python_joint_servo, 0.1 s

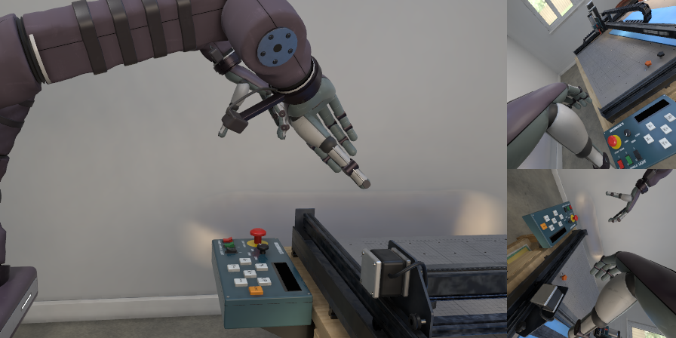R joints 33 30 56 59 -12 63 -97, 737 -301 1020, 66 -3 -75, 5 100 0, 102, tips 15 -16 140, 21 101 140, 4 101 140, -12 102 136, -27 104 121. L joints -41 24 -26 75 -22 54 21, 669 151 1014, 0 0 -100, -100 0 0, 114, tips 15 24 137, 21 -109 141, 4 -109 140, -13 -110 136, -28 -111 118. Torso joints 291. Camera 499 -970 1156, 15 97 -19, 99 -15 3
right.servo_j([0.578, 0.530, 0.973, 1.028, -0.217, 1.096, -1.694])
right.gripper.move(0.102)
right.move_thumb(0.015, -0.016, 0.140)
right.move_index(0.021, 0.101, 0.140)
right.move_middle(0.004, 0.101, 0.140)
right.move_ring(-0.012, 0.102, 0.136)
right.move_little(-0.027, 0.104, 0.121)
left.servo_j([-0.722, 0.411, -0.454, 1.313, -0.382, 0.947, 0.375])
left.gripper.move(0.114)
left.move_thumb(0.015, 0.024, 0.137)
left.move_index(0.021, -0.109, 0.141)
left.move_middle(0.004, -0.109, 0.140)
left.move_ring(-0.013, -0.110, 0.136)
left.move_little(-0.028, -0.111, 0.118)
torso.move(0.291)

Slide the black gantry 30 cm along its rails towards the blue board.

finish()
